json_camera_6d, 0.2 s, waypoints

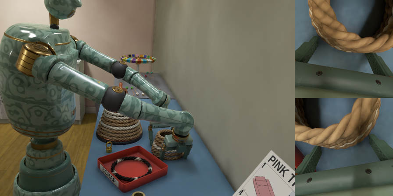R 114 260 1111, -14 82 56, 95 -4 30, 102. L 73 216 1242, 3 100 3, -95 4 -31, 102. Base. Camera 598, 6 -95 -31
{"right": {"position": [0.114, 0.260, 1.111], "rotation": [-0.268, -0.576, 0.772, 0.953, -0.041, 0.300], "gripper": 0.102}, "left": {"position": [0.073, 0.216, 1.242], "rotation": [0.307, 0.017, -0.951, -0.951, 0.038, -0.307], "gripper": 0.102}, "base": [0.000, 0.000, 0.000]}

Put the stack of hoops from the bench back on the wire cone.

{"right": {"position": [0.114, 0.261, 1.114], "rotation": [-0.265, -0.580, 0.770, 0.955, -0.045, 0.294], "gripper": 0.102}, "left": {"position": [0.073, 0.217, 1.239], "rotation": [0.307, 0.013, -0.952, -0.951, 0.039, -0.306], "gripper": 0.102}, "base": [0.000, 0.000, 0.000]}
